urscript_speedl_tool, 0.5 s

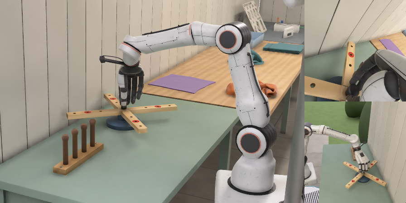R -96 644 2035, -2 100 0, -5 0 100, 24, tips 22 43 176, 30 90 178, 5 88 178, -18 83 172, -39 85 155. Camera 1548, 1 30 95, 100 -4 0

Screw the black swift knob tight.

speedl(in_tool([-0.001, 0.002, 0.000, -0.01, 0.01, 1.64]), a=5)
rq_move(237)
set_thumb([0.000, 0.000, 0.000])
set_index([0.000, 0.000, 0.000])
set_middle([0.000, 0.000, 0.000])
set_ring([0.000, 0.000, 0.000])
set_little([0.000, 0.000, 0.000])
